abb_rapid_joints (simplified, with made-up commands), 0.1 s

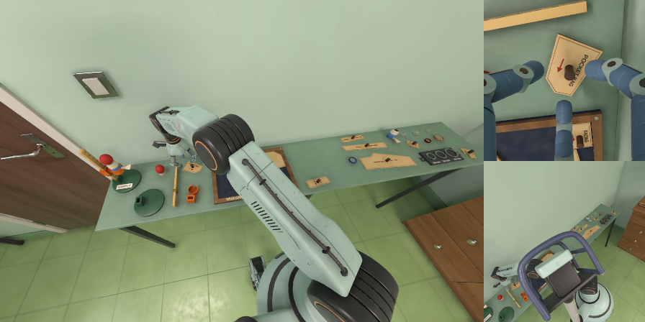R joints -36 58 54 -4 63 77, 533 392 77, 0 0 -100, 77 -63 0, 45, tips 0 -30 147, 27 15 147, -27 15 147. Torso joints 292. Base. Camera 42 198 713, 57 -10 -82, -17 -98 0
MoveAbsJ [-35.5,57.9,53.9,-4.3,62.5,76.7], v10, fine, tool0;
g_MoveTo 45.3;
Set_thumb [0.0,-30.5,146.7];
Set_index [26.9,15.1,146.6];
Set_middle [-26.5,15.1,146.5];
Set_torso [292.1];
Set_base [0.0,0.0,0.0];

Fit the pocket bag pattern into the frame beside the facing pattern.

MoveAbsJ [-34.0,58.4,56.5,-4.3,59.4,75.4], v200, fine, tool0;
g_MoveTo 33.4;
Set_thumb [0.0,-24.5,144.7];
Set_index [19.0,11.1,143.6];
Set_middle [-19.5,11.0,143.5];
Set_base [0.0,-0.1,0.0];
